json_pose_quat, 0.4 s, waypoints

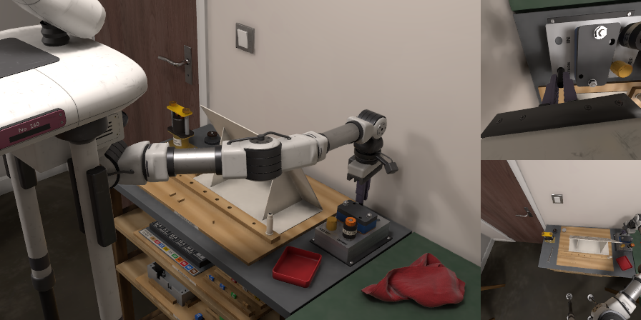R 835 -325 99, 1 0 -100, -100 -8 -1, 11. Base. Camera -409 -1055 1018, 63 60 -50, 69 -72 0
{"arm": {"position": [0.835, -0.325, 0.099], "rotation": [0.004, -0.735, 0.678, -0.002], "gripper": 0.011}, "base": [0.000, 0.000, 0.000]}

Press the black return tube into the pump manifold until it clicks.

{"arm": {"position": [0.836, -0.324, 0.076], "rotation": [0.002, -0.735, 0.678, 0.002], "gripper": 0.000}}
